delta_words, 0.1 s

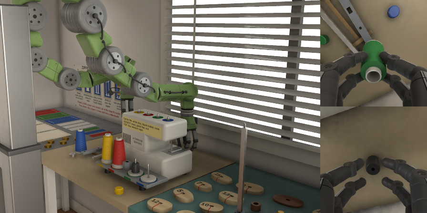R 121 551 1618, 0 100 0, -47 0 88, 27, tips 19 -22 146, 18 21 146, -18 21 146, -18 -21 146. L -160 454 1802, 0 100 0, -15 0 99, 17, tips 19 16 146, 18 -17 146, -18 -18 146, -18 18 146. Base. Camera 606, 0 22 98, 100 -1 0

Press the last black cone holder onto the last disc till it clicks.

R down 17 near 1 tipaway 0 open 1t500500500i500500500m500500500r500500500 L right 0 close 15t500485494i500522490m500524490r500478491 B500500500
